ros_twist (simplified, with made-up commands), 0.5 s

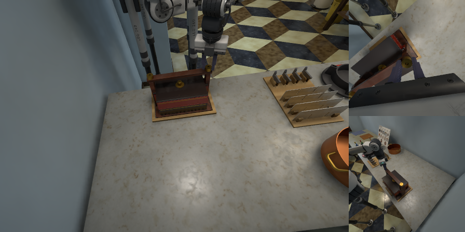R 474 194 199, 0 0 -100, 27 96 0, 27. Base. Camera 998 95 623, -56 -8 -83, 0 100 -9

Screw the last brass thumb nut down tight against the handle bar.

twist: {linear: {x: 0.000, y: 0.000, z: 0.000}, angular: {x: 0.00, y: 0.00, z: -0.01}}
gripper: {position: 0.039}
cmd_vel: {linear: {x: 0.000, y: 0.000}, angular: {z: 0.000}}
